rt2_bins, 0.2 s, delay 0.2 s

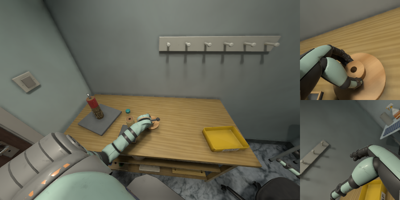R 430 -272 308, 68 72 11, 73 -68 -4, 81, tips 13 -10 103, 18 89 104, 3 90 105. L 473 306 33, 31 -22 -92, -60 -80 -1, 39, tips 13 -14 104, 18 -66 105, 4 -65 106. Base. Head 33 40. Camera 83 46 677, 61 42 -67, 54 -84 -2

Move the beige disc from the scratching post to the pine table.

0 128 128 128 128 128 128 0 128 128 128 128 128 128 128 128 128 128 128 128 128 128 128 177 128 132 130 128 126 129 128 126 128 128 128 128 128 128
